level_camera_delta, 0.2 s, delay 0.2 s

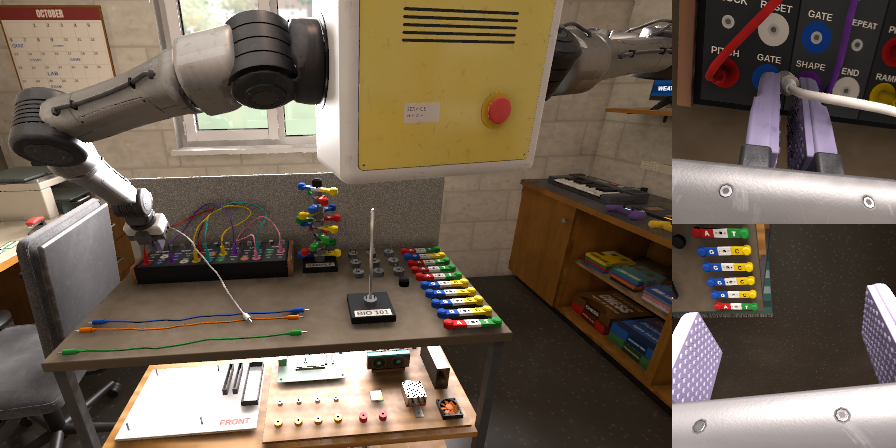R 446 57 1024, 0 100 0, 97 0 25, 94. L -527 408 923, -4 87 49, 100 0 8, 9. Camera 528, 0 36 93, 100 1 0

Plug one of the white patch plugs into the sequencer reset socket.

R500500501500500500500 L488521533500500501491
